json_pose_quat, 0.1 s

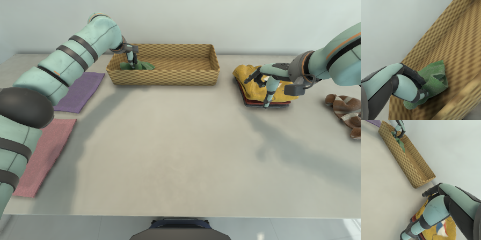R 549 -223 131, 8 2 -100, 95 29 8, 60, tips 12 -10 103, 13 89 104, 5 36 63. L 797 206 65, 3 1 -100, -100 3 -3, 4, tips 11 -32 104, 18 -47 104, 4 -50 104. Base. Head 0 34. Camera 258 -1 398, 58 0 -81, 0 -100 0
{"right": {"position": [0.549, -0.223, 0.131], "rotation": [0.024, 0.593, 0.804, 0.033], "gripper": 0.060, "thumb": [0.012, -0.010, 0.103], "index": [0.013, 0.089, 0.104], "middle": [0.005, 0.036, 0.063]}, "left": {"position": [0.797, 0.206, 0.065], "rotation": [0.016, -0.695, 0.718, -0.007], "gripper": 0.004, "thumb": [0.011, -0.032, 0.104], "index": [0.018, -0.047, 0.104], "middle": [0.004, -0.050, 0.104]}, "base": [0.000, 0.000, 0.000], "head": [-0.001, 0.600]}

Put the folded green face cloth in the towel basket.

{"right": {"gripper": 0.061}, "left": {"position": [0.797, 0.210, 0.063], "rotation": [0.009, -0.673, 0.740, -0.001], "gripper": 0.001, "thumb": [0.015, -0.049, 0.097], "index": [0.017, -0.038, 0.100], "middle": [0.004, -0.044, 0.102]}, "head": [-0.001, 0.601]}
